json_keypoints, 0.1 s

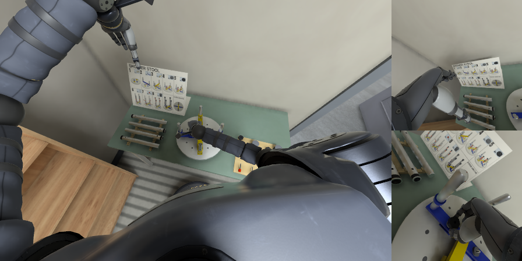R 479 -132 71, 0 0 -100, 100 -10 0, 15, tips 15 24 124, 17 65 125, 7 44 70, -10 41 63, -22 40 57. L 603 24 539, 0 0 -100, -100 0 0, 96, tips 15 12 123, 21 -106 124, 4 -106 125, -13 -107 122, -28 -104 102. Base. Head -20 62. Camera 111 -23 819, 44 -16 -88, -34 -94 0
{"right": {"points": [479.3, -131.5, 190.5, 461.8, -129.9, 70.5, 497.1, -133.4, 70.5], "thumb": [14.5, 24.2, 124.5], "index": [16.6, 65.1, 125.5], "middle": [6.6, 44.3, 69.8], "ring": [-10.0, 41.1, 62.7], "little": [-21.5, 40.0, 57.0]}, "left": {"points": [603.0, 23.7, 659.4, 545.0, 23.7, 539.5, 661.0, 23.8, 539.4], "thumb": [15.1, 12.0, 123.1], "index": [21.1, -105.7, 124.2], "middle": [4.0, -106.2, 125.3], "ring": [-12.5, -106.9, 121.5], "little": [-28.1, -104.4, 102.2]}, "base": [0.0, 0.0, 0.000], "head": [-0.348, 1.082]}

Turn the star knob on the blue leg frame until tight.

{"right": {"points": [479.5, -129.7, 191.2, 460.5, -127.7, 71.2, 498.5, -131.5, 71.2], "thumb": [17.5, 21.2, 124.5], "index": [14.6, 70.1, 125.5], "middle": [6.6, 44.3, 69.0], "little": [-21.2, 40.1, 57.1]}, "left": {"points": [603.0, 24.2, 659.4, 545.0, 24.2, 539.5, 661.0, 24.3, 539.4]}, "head": [-0.345, 1.081]}
